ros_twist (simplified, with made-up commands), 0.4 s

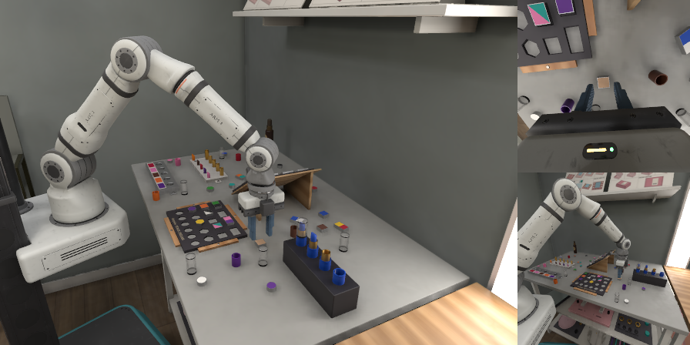R 362 -487 42, 0 0 -100, 94 -34 0, 37. Base. Camera -196 -1058 567, 63 66 -40, 72 -69 1

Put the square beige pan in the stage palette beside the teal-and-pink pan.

twist: {linear: {x: 0.001, y: 0.000, z: -0.005}, angular: {x: 0.01, y: 0.00, z: 0.01}}
gripper: {position: 0.037}
cmd_vel: {linear: {x: 0.000, y: 0.000}, angular: {z: 0.000}}
